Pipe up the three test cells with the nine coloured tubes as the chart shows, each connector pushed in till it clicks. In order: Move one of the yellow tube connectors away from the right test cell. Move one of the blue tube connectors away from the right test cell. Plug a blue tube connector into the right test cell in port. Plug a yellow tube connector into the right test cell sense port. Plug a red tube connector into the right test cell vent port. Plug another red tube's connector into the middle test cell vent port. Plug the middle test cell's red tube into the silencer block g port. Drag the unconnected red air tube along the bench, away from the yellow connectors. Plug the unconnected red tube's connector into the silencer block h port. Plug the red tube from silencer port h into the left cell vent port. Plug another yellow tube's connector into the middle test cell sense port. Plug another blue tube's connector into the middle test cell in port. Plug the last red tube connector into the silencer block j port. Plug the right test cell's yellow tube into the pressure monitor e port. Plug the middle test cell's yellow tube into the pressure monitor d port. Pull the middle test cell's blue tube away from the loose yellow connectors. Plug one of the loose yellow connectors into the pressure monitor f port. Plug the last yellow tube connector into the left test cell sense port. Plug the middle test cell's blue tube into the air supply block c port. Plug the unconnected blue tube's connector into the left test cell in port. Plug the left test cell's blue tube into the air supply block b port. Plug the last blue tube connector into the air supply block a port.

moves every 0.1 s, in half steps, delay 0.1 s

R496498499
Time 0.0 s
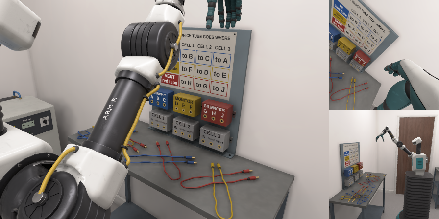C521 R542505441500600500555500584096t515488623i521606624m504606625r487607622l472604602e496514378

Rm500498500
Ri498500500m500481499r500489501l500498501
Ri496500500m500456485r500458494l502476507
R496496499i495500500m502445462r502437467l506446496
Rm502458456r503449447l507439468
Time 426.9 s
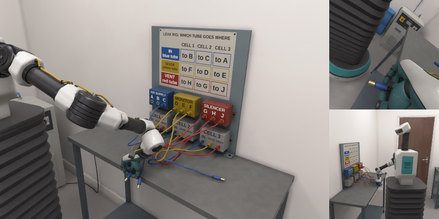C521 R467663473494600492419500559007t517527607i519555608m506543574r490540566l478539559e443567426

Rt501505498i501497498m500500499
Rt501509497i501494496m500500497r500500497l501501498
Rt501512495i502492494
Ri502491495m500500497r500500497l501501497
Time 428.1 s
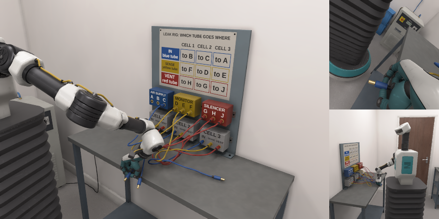C521 R467663473494600492419500559002t518533607i520556609m506543566r490541558l478541553e444565426

R501464508m500501498r500501498l500501498
R499472506
hold
Rm500501499r499501499
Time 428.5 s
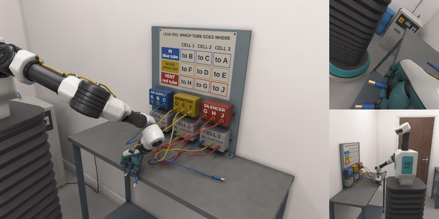C521 R467658474494600492419500558002t518533607i520556609m506544563r490542556l478542551e447558427

hold
hold
hold
R484482516497508508500
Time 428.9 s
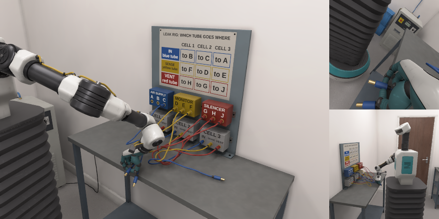C521 R467658474494600492419500559002t518533607i520556609m506545563r490543556l478542551e447558427

R468468533494516517500
R458462546491524521500
R453464553491528523500
R452466561491530523500
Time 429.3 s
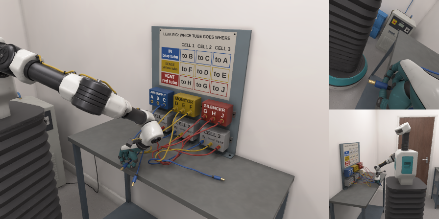C521 R461653481482598489427494568002t518533607i520556609m506545563r490543556l478542551e448556428

R453470567493532521500
R456476573492534517500
R460478574492536513500
R466480575493538511500
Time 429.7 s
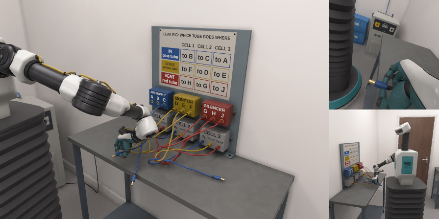C521 R451648494466593490446489584002t518533607i520556609m506545563r490543556l478542551e447559428

R472482575495538509500
R478486572495540507500
R483488569495540507500
R489488564495538505500
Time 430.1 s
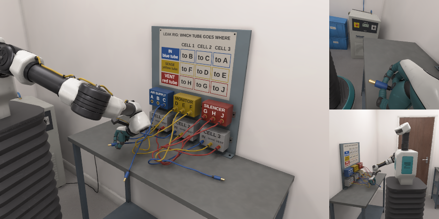C521 R446645509458591496471491595002t518533607i520556609m506545563r490543556l478542551e446563428

R492490560497538505500
R498490557497538505500
R499490553499538506500
R501490550499536506500
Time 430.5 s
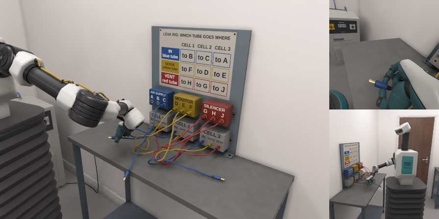C521 R445643522455589505498493600002t518533607i520556609m506545563r490543556l478542551e443569427

R504490546501536506500
R506490544501536506500
R507492539501536506500
R507492537501536506500
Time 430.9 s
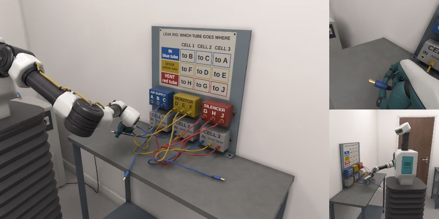C521 R446641531454587517524493597002t518533607i520556609m506545563r490543556l478542551e438578427

R511494535501536506500
R513494533503538506500
R515496532503538506500
R514496528501540504500
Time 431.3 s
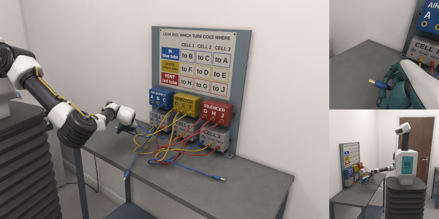C521 R449640538456585530548494587003t518533607i520556609m506545563r490543556l478542551e431588428

R518498526501540504500
R517498524501540504500
R519500522503538504500
R519500522503538504500
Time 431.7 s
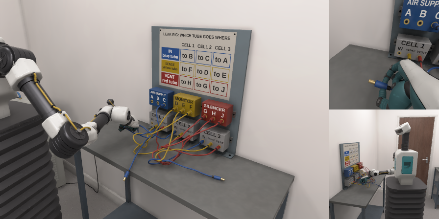C521 R453640544463583542571496570002t518533607i520556609m506545563r490543556l478542551e421599432

R519500520500540502500
R519496520500540502500
R519498520502540502500
R519498520502540502500
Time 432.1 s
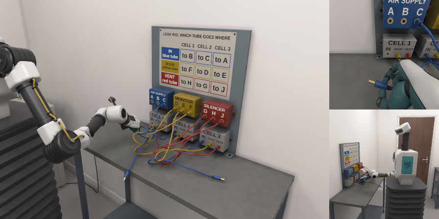C521 R458640548475582552588497548002t518533607i520556609m506545563r490543556l478542551e412608439

R519498520503540504500
R519498518503538504500
R519500518500538502500
R519500518500538502500
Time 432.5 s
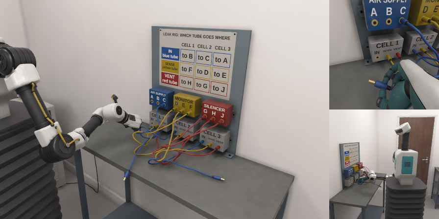C521 R463640552488580558597498522002t518533607i520556609m506545563r490543556l478542551e404615449

R517498520503540504500
R517500520503540504500
R517502520503540504500
R517506518502540502500
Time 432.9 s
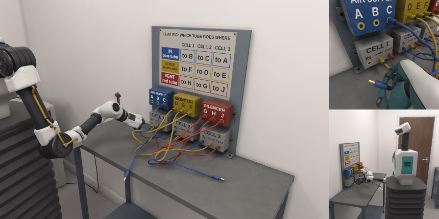C521 R467641555503579561600501494003t518533607i520556609m506545563r490543556l478542551e398618462

R514506516502540502500
R512508514502540500500
R512510514502540500500
R510514513504538497500
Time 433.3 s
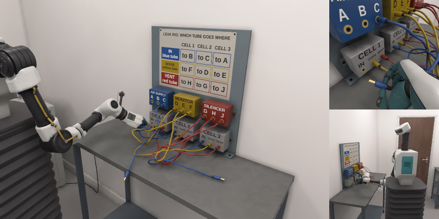C521 R471643558519579559594502467003t518533607i520556609m506545563r490543556l478542551e393618474

R510514511503538495500
R508518511503538494500
R506522511505534493500
R508532517505522493500
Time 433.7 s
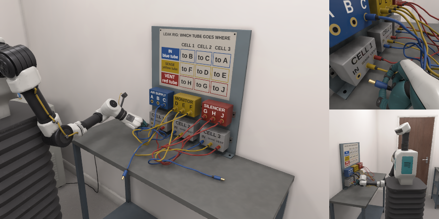C521 R474646560536576553582501443003t518533607i520556609m506545563r490543556l478542551e391617484

R511538519501510496500
R508526513
hold
hold
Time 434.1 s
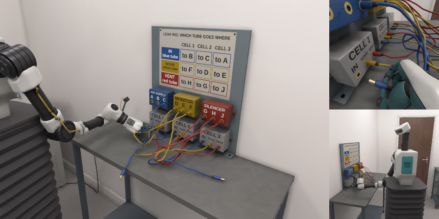C521 R477653563542575551578499437003t518533607i520556609m506545563r490543556l478542551e392615488

hold
R498498498
hold
R498498500
hold
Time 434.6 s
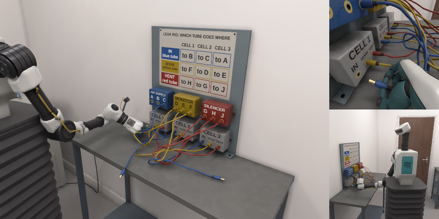C521 R476653563542575551578500438003t518533607i520556609m506545563r490543556l478542551e392615488

hold
hold
hold
hold
hold
hold
hold
hold
hold
hold
hold
hold
hold
R498496500502502500500
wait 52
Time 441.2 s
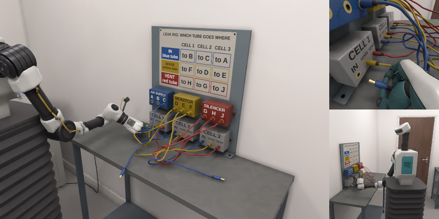C521 R476653563542575552578500437003t518533607i520556609m506545563r490543556l478542551e392615488

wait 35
R510498511504504499500
R521498521506506499500
R525496523508508497500
R519496518506506497500
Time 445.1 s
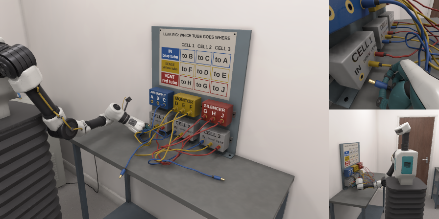C521 R481653567545572553575502434003t518533607i519556609m506545563r490543556l478542551e395613492

R512494512504504499500
R510494513
R508494511
R508494511498498500500
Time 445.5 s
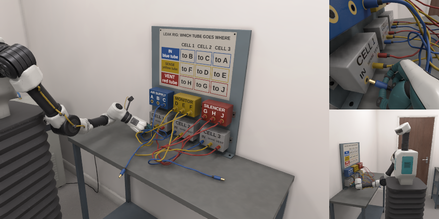C521 R482653568546572553574503433003t518533607i519556609m506545563r490543556l478542551e396611495

R505490509493498505500
R503486508486498512500
R501480508476498519500
R501476508471498522500
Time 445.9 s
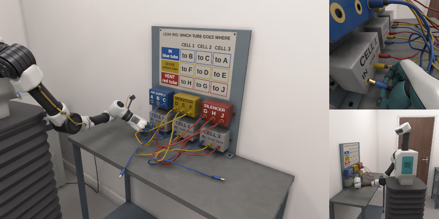C521 R482652568540579546573502432003t518533607i519556609m506545563r490543556l478542551e398609498

R503476508473496522500
R505478507474496520500
R505480507476496517500
R505484509480498515500
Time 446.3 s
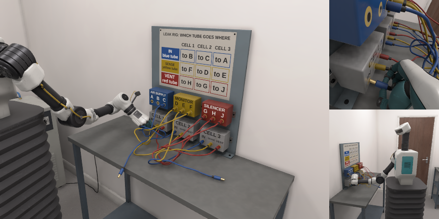C521 R482649567528591531574500432002t517533607i519556609m506545563r490543556l478542551e401604505

R503488510487498510500
hold
hold
hold
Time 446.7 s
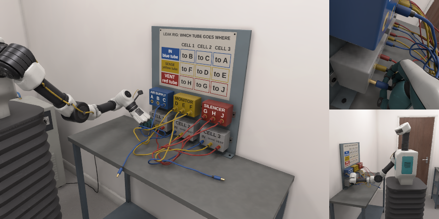C521 R482649567524594525574500433002t517533607i519556609m506545563r490543556l478542551e403601508

hold
hold
R496494503502500498500
R492496497507500495500
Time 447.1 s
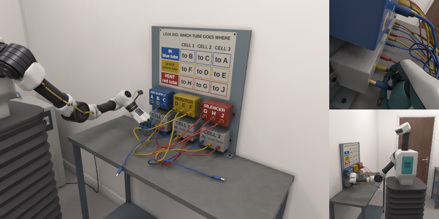C521 R481649567524594526574500433002t517533607i519556609m506545563r490543556l478542551e403602508

R492502497515498490500
R493506495520498483500
R493508495525500478500
R494508497527500478500
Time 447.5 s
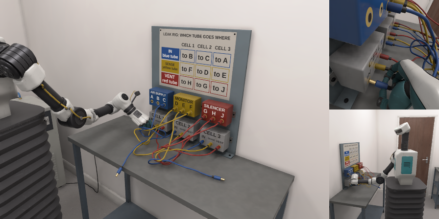C521 R481650567533586538574501433002t518533607i520556609m506545563r490543556l478542551e399608501

R495508497526500480500
R498508498524500481500
R498508498520500483500
R498508498516500488500
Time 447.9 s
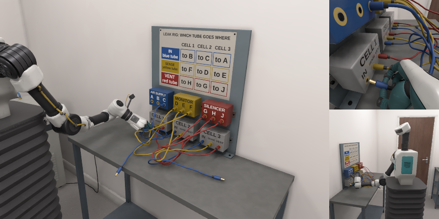C521 R481651567544574551575502433002t518533607i520556609m506545563r490543556l478542551e396612494

R498504498509500493500
hold
hold
R500506498
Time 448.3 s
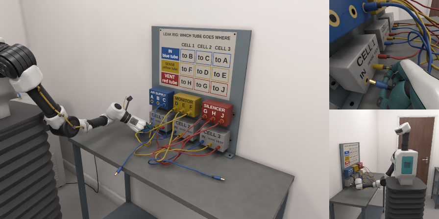C521 R481652568546570554575501434002t518533607i520556609m506545563r490543556l478542551e395612493

R502512500
R504510501
R505506505
R505504507
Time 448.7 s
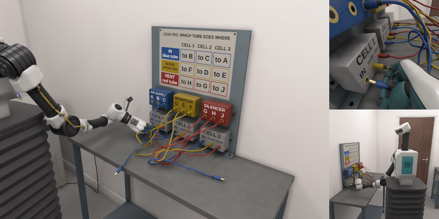C521 R482653568547570553575501433002t518533607i520556609m506545563r490543556l478542551e396612494

R505502509
R505496507495500509500
R501490508488500516500
R501484508479500523500
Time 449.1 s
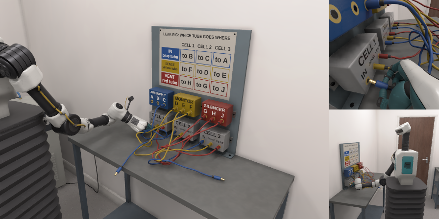C521 R482652568544574550574502432002t518533607i519556609m506545563r490543556l478542551e397610496

R501482506473498526500
R503482506473498524500
R502486502474498520500
R500486502478500517500
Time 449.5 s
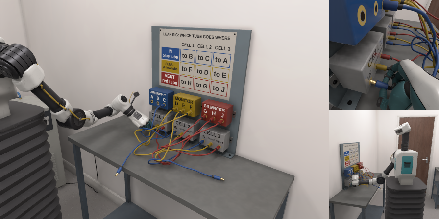C521 R482650568531588536574501432002t518533607i519556609m506545563r490543556l478542551e400606504

R502486502480500517500
R500490502488500512500
R500492502
hold
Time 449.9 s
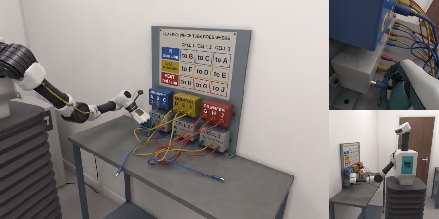C521 R482649568525593528573501432002t517533607i520556609m506545563r490543556l478542551e403602508

hold
R503492508
R506490513
R508488517
R506490515
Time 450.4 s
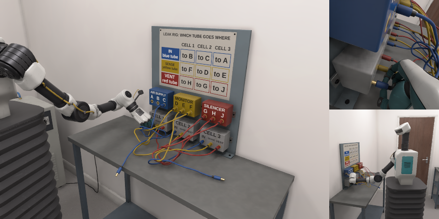C521 R483649569525593528573501432002t517533606i519556609m506545563r490543556l478542551e404600510

R506490517500498500500
R506490517
R507492519
R507492519
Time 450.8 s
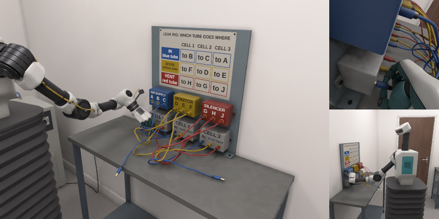C521 R483648570525593527573501432002t516534606i519556610m506545563r490543556l478542551e404598511

R506492517
R506494513
hold
hold
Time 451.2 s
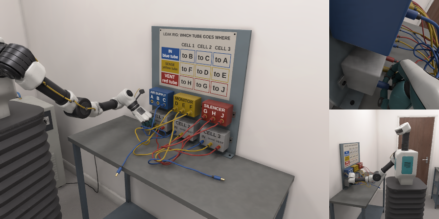C521 R484649571525593527573500432002t516534606i519556610m506545563r490543556l478542551e404598512

R501496504
R500500500t502505498i501491494m500499503r500499502l500499501
R500502498t501499501i499501497m500498507r500498506l501499502
Rt501495501i498508498m500499507r501497507l501498507
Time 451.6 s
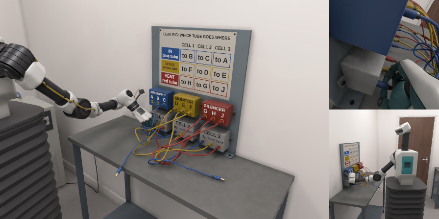C521 R484649571525593528574501432001t516534606i519556610m506544564r490542557l478541551e404599511

Ri498509498m500499508r500499507l501498505
Rt501495500i498509499m500500506r500500505l500499504
Rt501498500i499508500m500500507r500501504l500500502
Ri499507501m500501504r500500502l500500502
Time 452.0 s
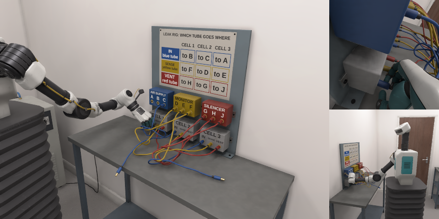C521 R483648572525593528574500433009t517528607i518562606m506543572r490540565l478539557e404598511

Rt500501499i499507501m500501504
Ri499507502m500501504
R501490492498498502500t499499500i498509502
R496464486498494502500i498510502m499501504
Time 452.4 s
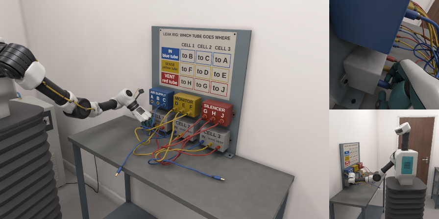C521 R483648572525593528574500433010t518529606i518564606m507543574r490540566l478539559e404599511

R491450481501484504500t500499500m499501502
R485452478501472504500i499505501m500500499
R479464479499464504500i500496500m500500498
R475470477499460504500i501494500m500499497
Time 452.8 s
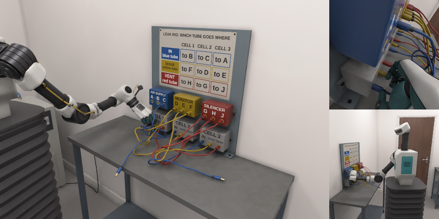C521 R482641568519593530582502443016t517527606i516573608m506544577r490540566l478539559e403605502

R475474477499460506500
R476476473499460506500m500500499
R478474471499460504500
R478476471501460504500
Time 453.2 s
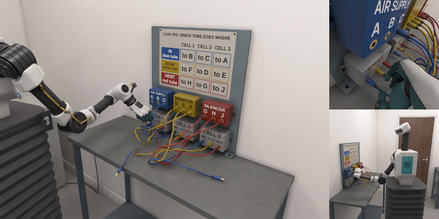C521 R477636563506594533595505468013t517527606i517568608m506543574r490540566l478539559e403611491

R478476471501460504500
R478476471500460502500
R478478471498460502500
R478480473498460502500
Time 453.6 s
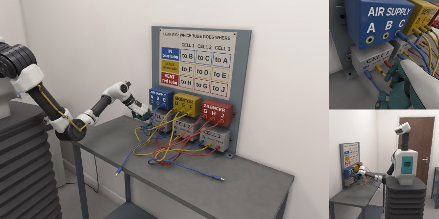C521 R472632558495594533600506496013t517528606i517567608m506544574r490540566l478539559e407613478

R478482475498460502500
R478484475498460502500
R481486476498460502500
R483490476498460502500
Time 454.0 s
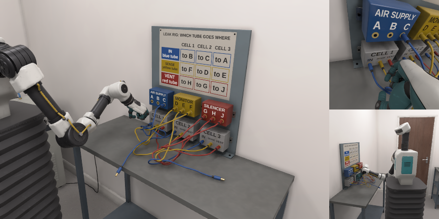C521 R468629552485595529597508524013t517528606i517567608m506544574r490540566l478539559e414611465

R483492478496462503500
R483494478496462503500
R483496478496460503500
R485500476496460501500
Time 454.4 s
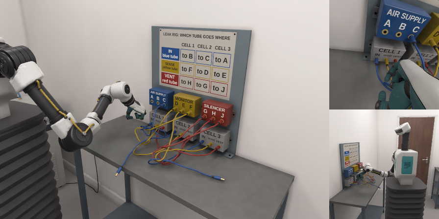C521 R464628547477595521586510550013t517528606i517567608m506544574r490540566l478539559e423605453

R487502476496460501500
R489504475496462503500
R489506475496460503500
R490508473496460503500
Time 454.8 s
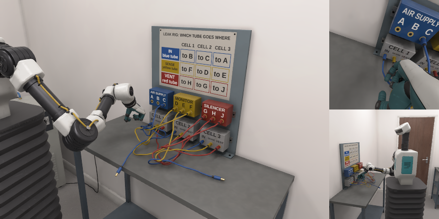C521 R461629541472595511569512571013t517528606i517567608m506544574r490540566l478539559e431595443

R492510471496460503500
R494512469498462502500
R494514469500462500500
R495514466500460500500
